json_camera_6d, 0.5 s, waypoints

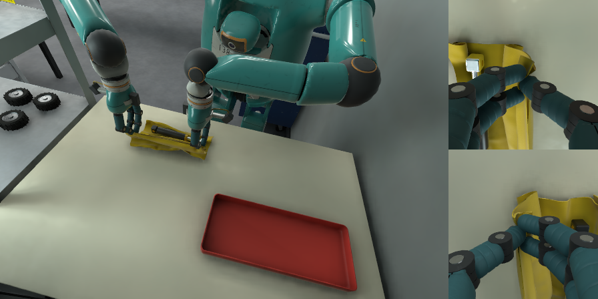R -270 -61 622, -11 63 77, 23 -74 63, 0, tips 0 -6 145, 12 3 146, -12 4 147. L -74 -19 616, -12 64 76, -23 73 -64, 0, tips 0 6 146, 12 -6 147, -12 -5 147. Base. Camera 552, 11 -63 -77
{"right": {"position": [-0.270, -0.061, 0.622], "rotation": [-0.966, -0.252, 0.061, 0.233, -0.737, 0.634], "gripper": 0.000, "thumb": [0.000, -0.006, 0.145], "index": [0.012, 0.003, 0.146], "middle": [-0.012, 0.004, 0.147]}, "left": {"position": [-0.074, -0.019, 0.616], "rotation": [0.966, 0.250, -0.063, -0.230, 0.730, -0.644], "gripper": 0.000, "thumb": [0.000, 0.006, 0.146], "index": [0.012, -0.006, 0.147], "middle": [-0.012, -0.005, 0.147]}, "base": [0.000, 0.000, 0.000]}

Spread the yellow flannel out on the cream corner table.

{"right": {"position": [-0.281, -0.069, 0.628], "rotation": [-0.966, -0.253, 0.062, 0.234, -0.738, 0.633], "gripper": 0.000, "thumb": [0.000, 0.007, 0.139], "index": [0.012, -0.005, 0.142], "middle": [-0.012, -0.007, 0.142]}, "left": {"position": [-0.084, -0.027, 0.621], "rotation": [0.967, 0.249, -0.062, -0.229, 0.729, -0.644], "gripper": 0.000, "thumb": [0.000, -0.010, 0.138], "index": [0.012, 0.005, 0.142], "middle": [-0.012, 0.006, 0.141]}, "base": [0.004, 0.014, 0.000]}
